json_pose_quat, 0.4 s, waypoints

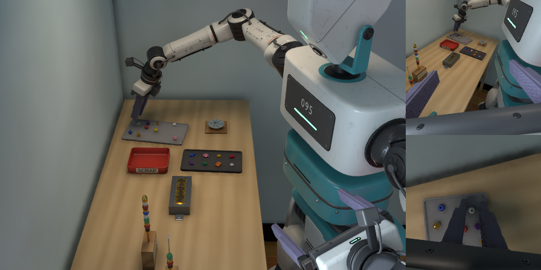R 400 -702 874, 27 -27 -92, -70 -71 0, 22. L 279 258 1180, -6 -95 -32, -96 -4 29, 128. Base. Camera 677 799 1780, -28 -79 -55, -94 34 -1
{"right": {"position": [0.400, -0.702, 0.874], "rotation": [0.075, 0.907, -0.372, 0.181], "gripper": 0.022}, "left": {"position": [0.279, 0.258, 1.180], "rotation": [0.481, 0.641, -0.499, 0.331], "gripper": 0.128}, "base": [0.000, 0.000, 0.000]}

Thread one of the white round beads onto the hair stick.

{"right": {"position": [0.401, -0.702, 0.845], "rotation": [0.076, 0.907, -0.372, 0.181]}}
